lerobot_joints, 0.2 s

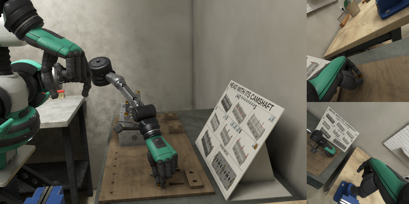R joints 111 88 -47 121 -81 106 -147, 348 -347 1215, 0 0 -100, 100 1 0, 30, tips 15 16 125, 15 78 126, 6 44 74, -10 40 66, -22 39 59. L joints 107 5 -114 74 105 -30 1, 540 -159 878, 2 -4 -100, -43 90 -5, 3, tips 15 -34 125, 16 -59 126, 6 -44 74, -10 -40 66, -21 -39 60. Torso joints 223. Base. Camera 492 -945 1341, 5 97 -26, 100 -6 -5
{"right_j1.pos": 111.3, "right_j2.pos": 87.8, "right_j3.pos": -47.2, "right_j4.pos": 120.7, "right_j5.pos": -81.0, "right_j6.pos": 106.3, "right_j7.pos": -146.6, "right_grip.pos": 32, "right_thumb_x.pos": 14.7, "right_thumb_y.pos": 15.5, "right_thumb_z.pos": 124.6, "right_index_x.pos": 15.0, "right_index_y.pos": 77.8, "right_index_z.pos": 125.7, "right_middle_x.pos": 6.2, "right_middle_y.pos": 43.7, "right_middle_z.pos": 73.9, "right_ring_x.pos": -9.8, "right_ring_y.pos": 40.2, "right_ring_z.pos": 65.8, "right_little_x.pos": -21.5, "right_little_y.pos": 39.2, "right_little_z.pos": 59.5, "left_j1.pos": 107.3, "left_j2.pos": 4.8, "left_j3.pos": -114.5, "left_j4.pos": 74.0, "left_j5.pos": 105.3, "left_j6.pos": -30.2, "left_j7.pos": 0.6, "left_grip.pos": 3, "left_thumb_x.pos": 14.8, "left_thumb_y.pos": -33.8, "left_thumb_z.pos": 124.6, "left_index_x.pos": 15.6, "left_index_y.pos": -59.1, "left_index_z.pos": 125.8, "left_middle_x.pos": 6.4, "left_middle_y.pos": -43.6, "left_middle_z.pos": 74.0, "left_ring_x.pos": -10.0, "left_ring_y.pos": -40.4, "left_ring_z.pos": 66.2, "left_little_x.pos": -21.1, "left_little_y.pos": -38.8, "left_little_z.pos": 59.8, "t1.pos": 223.1, "forward.pos": 0.0, "left.pos": 0.0, "turn_left.pos": 0.0}

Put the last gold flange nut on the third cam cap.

{"right_j1.pos": 111.3, "right_j2.pos": 87.8, "right_j3.pos": -47.2, "right_j4.pos": 120.6, "right_j5.pos": -81.0, "right_j6.pos": 106.3, "right_j7.pos": -146.7, "right_grip.pos": 32, "right_thumb_x.pos": 14.7, "right_thumb_y.pos": 15.6, "right_thumb_z.pos": 124.6, "right_index_x.pos": 15.0, "right_index_y.pos": 77.8, "right_index_z.pos": 125.7, "right_middle_x.pos": 6.1, "right_middle_y.pos": 44.0, "right_middle_z.pos": 74.1, "right_ring_x.pos": -9.8, "right_ring_y.pos": 40.2, "right_ring_z.pos": 66.0, "right_little_x.pos": -21.4, "right_little_y.pos": 39.3, "right_little_z.pos": 59.5, "left_j1.pos": 107.2, "left_j2.pos": 4.8, "left_j3.pos": -114.4, "left_j4.pos": 73.9, "left_j5.pos": 105.3, "left_j6.pos": -30.2, "left_j7.pos": 0.6, "left_grip.pos": 0, "left_thumb_x.pos": 15.8, "left_thumb_y.pos": -40.3, "left_thumb_z.pos": 122.7, "left_index_x.pos": 16.6, "left_index_y.pos": -53.2, "left_index_z.pos": 123.8, "left_middle_x.pos": 6.4, "left_middle_y.pos": -43.7, "left_middle_z.pos": 72.5, "left_ring_x.pos": -10.0, "left_ring_y.pos": -40.4, "left_ring_z.pos": 64.7, "left_little_x.pos": -21.1, "left_little_y.pos": -38.8, "left_little_z.pos": 58.3, "t1.pos": 223.1, "forward.pos": 0.1, "left.pos": 0.0, "turn_left.pos": 0.0}
